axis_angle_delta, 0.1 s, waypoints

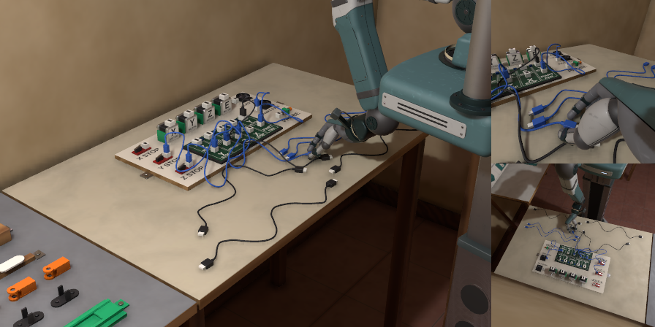R 455 29 14, 44 49 -75, 74 -67 1, 10, tips 16 29 124, 16 64 126, 6 44 75. Base. Camera -654 1175 867, 67 -56 -49, -64 -76 -1

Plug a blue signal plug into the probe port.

position: 0.0 0.0 -0.1; rotation: -0.50 0.57 -0.65 0.1; gripper: 1.0; thumb: -0.1 -0.1 0.0; index: -0.1 0.1 -0.1; middle: 0.0 0.0 0.1
base: 0.0 0.0 0.0
